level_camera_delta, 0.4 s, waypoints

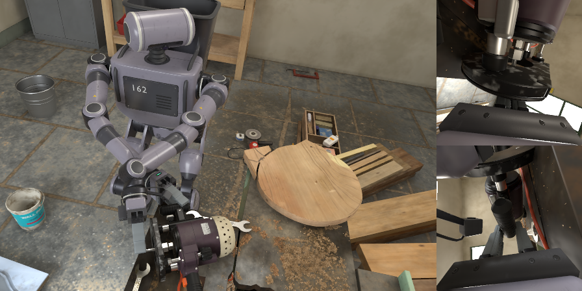R -28 770 609, 73 -1 -68, 0 100 -1, 29. L -124 765 459, 23 45 -86, 14 -89 -43, 6. Camera 830, 7 65 75, 99 -10 0

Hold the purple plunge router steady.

R500502500500500501471 L508502501499497498494
